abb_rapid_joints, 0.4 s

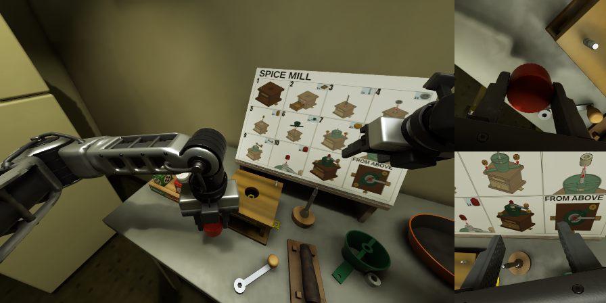R joints 118 73 -97 134 -106 85 70, 421 -273 1067, 61 -8 -78, -14 -99 -1, 61. L joints 80 28 -81 123 -95 99 105, 318 59 919, 0 0 -100, 19 -98 0, 47. Torso joints 378. Base. Camera 127 8 1267, 81 7 -58, 9 -100 0
T_ROB_R: MoveAbsJ [118.2,72.5,-96.6,134.3,-105.6,84.9,70.2], vmax, fine, tool0;
T_ROB_R: g_MoveTo 61.2;
T_ROB_L: MoveAbsJ [79.8,28.0,-80.8,123.1,-95.2,98.5,104.7], vmax, fine, tool0;
T_ROB_L: g_MoveTo 46.6;
Set_torso [377.7];
Set_base [0.0,0.0,0.0];

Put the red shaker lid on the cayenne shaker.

T_ROB_R: MoveAbsJ [118.3,72.4,-96.6,134.2,-105.4,85.0,70.1], vmax, fine, tool0;
T_ROB_L: MoveAbsJ [89.6,32.5,-78.8,115.8,-85.2,100.1,137.5], vmax, fine, tool0;
T_ROB_L: g_MoveTo 40.6;
Set_torso [376.7];
Set_base [0.1,-0.1,0.0];
